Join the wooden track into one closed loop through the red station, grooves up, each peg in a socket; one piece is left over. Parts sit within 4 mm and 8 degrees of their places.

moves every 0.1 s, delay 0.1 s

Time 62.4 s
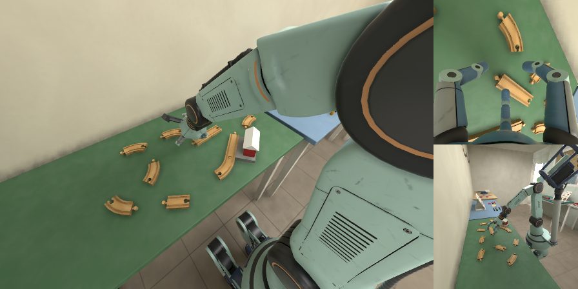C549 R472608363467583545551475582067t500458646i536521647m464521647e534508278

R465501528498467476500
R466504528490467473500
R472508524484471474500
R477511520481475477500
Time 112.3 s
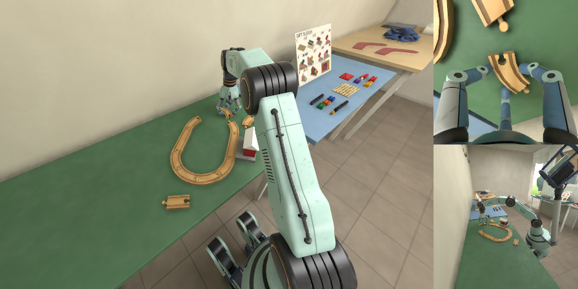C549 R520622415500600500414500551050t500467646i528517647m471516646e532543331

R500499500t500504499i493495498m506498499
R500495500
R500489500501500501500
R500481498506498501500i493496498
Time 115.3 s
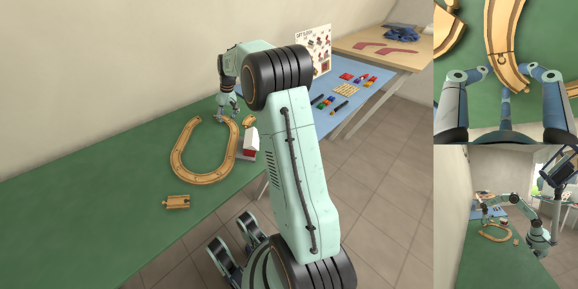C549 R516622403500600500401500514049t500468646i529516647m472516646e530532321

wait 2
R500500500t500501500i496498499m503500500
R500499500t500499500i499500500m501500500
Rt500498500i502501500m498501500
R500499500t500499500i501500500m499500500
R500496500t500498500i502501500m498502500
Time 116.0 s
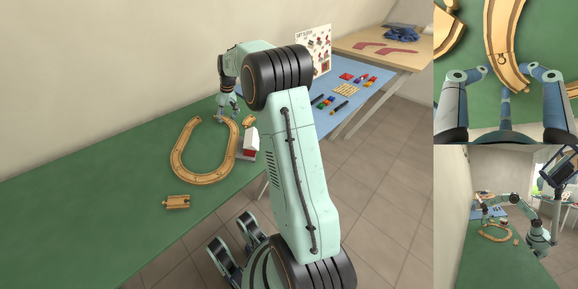C549 R516622403500600500401500514052t500466646i530517647m471517647e530532321

R501492500501500500500t500496500i503502500m496502500
R503484499504501501500t500494500i505503500m494504500
R506478498509503502500t500495500
R516480496517508504500
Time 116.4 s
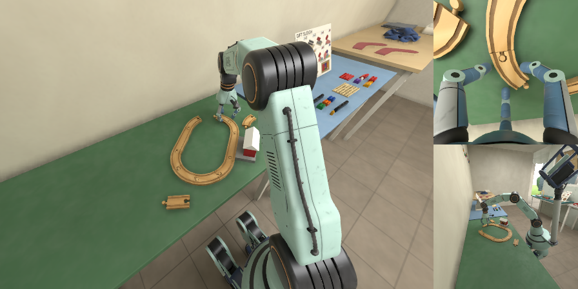C549 R517616403499600505401498515062t500461646i534519647m467519647e531527315

R527488494521513506500t500498500m498501500
R538494492515519506500
R545498492504523504500
R541502495490521502500
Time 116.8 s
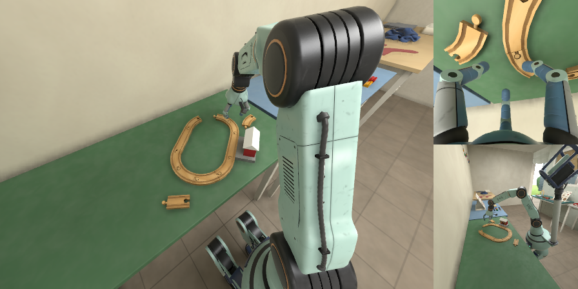C549 R530612400496596529408485536066t500459646i536520647m464521647e536517302

R533505498480517500500
R522505500480511499500
R511503500485506498500
R504501500492502499500
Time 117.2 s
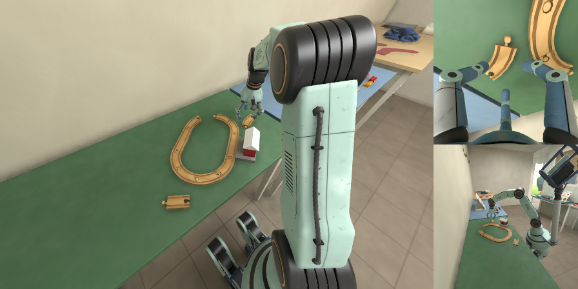C549 R543613398499600505418496557066t500459646i536520647m464521647e539524313

R501501500
R500501499499500500500
hold
hold
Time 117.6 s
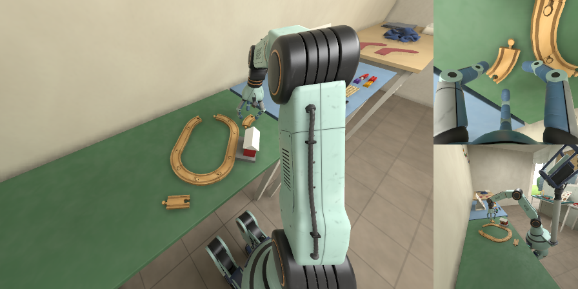C549 R543613398500600500419500558066t500459646i536520647m464521647e539525315

R500504501
R500509501
R500514500
R500516500t500504500i495498499m504497500
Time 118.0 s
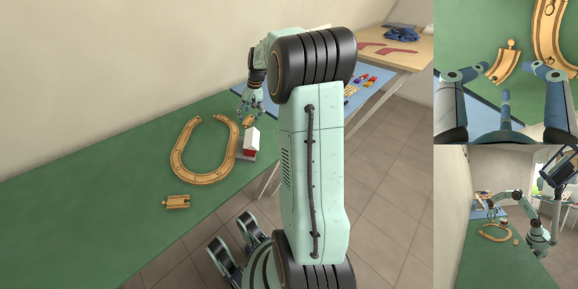C549 R543616398500600500419500558066t500459646i536520647m464521647e539526316

R500514500
R500510500t500505500i495498500m504498500
R500506500t500505500i496498500m504498500
Ri496498500m504498500
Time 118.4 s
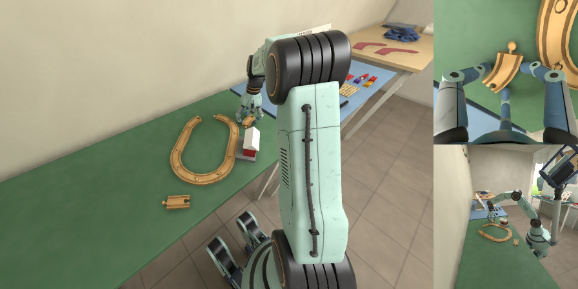C549 R543622398500600500419500558057t500463646i531518646m468518647e539527317

Rt500504500i496497500m504498500
Rt500504500i496497500m504497500
Rt500501500i499499500m502499500
Rt500504499i495497498m505496498
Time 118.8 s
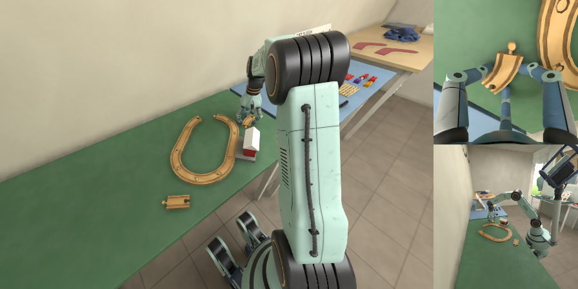C549 R543622398500600500419500558051t500466647i528517647m471517647e539527317

Rm505496498
Rt500506498i494496498m506496498
R500499500m504497499
R500496500i496495499m503497499
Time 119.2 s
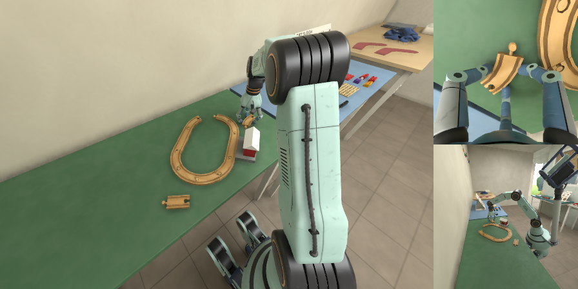C549 R543622398500600500419500558047t500467646i526517646m474516646e539527317

R500491500
R498481500503501500500
R496472500507503500500
R489472499517506502500i498494499m501497500
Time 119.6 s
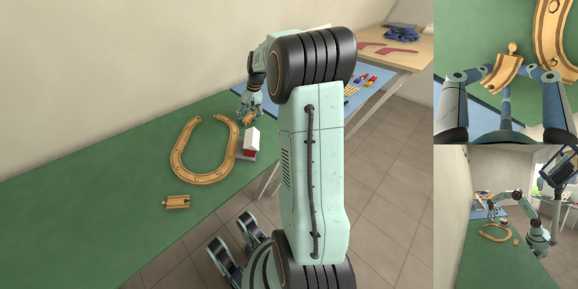C549 R543614398500600505420497560047t500467646i526517646m475516646e539523312

R480478501526509505500
R470488502530512510500
R463496504529515514500
R461499506521516515500
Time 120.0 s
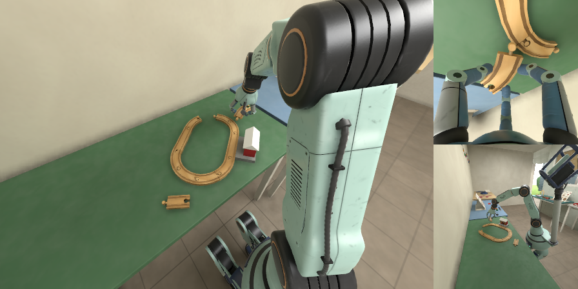C549 R530608401493588546435461565047t500466646i527516646m475516646e536513294

R459500507512515516500t500506499m500496500
R457501508502514515500
R456501509492514513500
R456504511480515509500
